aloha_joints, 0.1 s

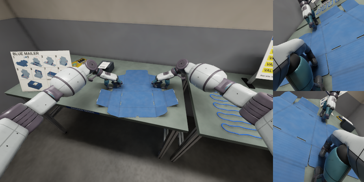R joints 88 39 -70 66 112 -63 -68, 836 -187 2, 2 13 -99, 16 98 13, 18, tips 24 31 133, 25 85 135, 8 54 93. L joints 80 36 -54 68 99 -68 -63, 835 176 2, 3 -13 -99, -19 97 -14, 19, tips 24 -31 133, 25 -85 135, 8 -54 93. Torso joints 469. Base. Camera 203 0 583, 72 0 -70, 0 -100 0
[1.392, 0.626, -0.946, 1.191, 1.722, -1.183, -1.104, 0.16, 0.024, -0.031, 0.133, 0.025, -0.085, 0.135, 0.008, -0.054, 0.093, 1.538, 0.679, -1.228, 1.154, 1.953, -1.094, -1.193, 0.15, 0.024, 0.031, 0.133, 0.025, 0.085, 0.135, 0.008, 0.054, 0.093, 0.469, 0.000, 0.000, 0.000]

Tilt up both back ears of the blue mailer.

[1.391, 0.620, -0.947, 1.192, 1.719, -1.179, -1.099, 0.16, 0.024, -0.031, 0.134, 0.025, -0.085, 0.135, 0.008, -0.054, 0.093, 1.537, 0.674, -1.228, 1.155, 1.950, -1.090, -1.188, 0.16, 0.024, 0.030, 0.134, 0.025, 0.085, 0.135, 0.008, 0.054, 0.093, 0.469, 0.000, 0.000, 0.000]
